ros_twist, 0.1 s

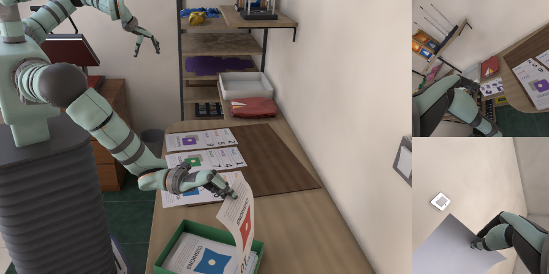R 301 -764 247, 53 -69 -50, 10 -53 84, 0, tips 12 34 106, 14 45 106, 5 37 59. L 466 39 365, 0 0 -100, -100 0 0, 81, tips 13 10 103, 18 -89 104, 3 -90 105. Base. Camera -56 -1208 722, 47 73 -49, 84 -54 0

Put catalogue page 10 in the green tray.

right_twist: {linear: {x: -0.035, y: 0.001, z: -0.132}, angular: {x: 0.00, y: 0.00, z: 0.00}}
right_gripper: {position: 0.000}
right_thumb: {thumb_x: 0.000, thumb_y: 0.000, thumb_z: 0.000}
right_index: {index_x: 0.000, index_y: 0.000, index_z: 0.000}
right_middle: {middle_x: 0.000, middle_y: 0.000, middle_z: 0.000}
left_twist: {linear: {x: 0.000, y: 0.000, z: 0.000}, angular: {x: 0.00, y: 0.00, z: 0.00}}
left_gripper: {position: 0.081}
left_thumb: {thumb_x: 0.000, thumb_y: 0.000, thumb_z: 0.000}
left_index: {index_x: 0.000, index_y: 0.000, index_z: 0.000}
left_middle: {middle_x: 0.000, middle_y: 0.000, middle_z: 0.000}
cmd_vel: {linear: {x: 0.000, y: 0.000}, angular: {z: 0.00}}
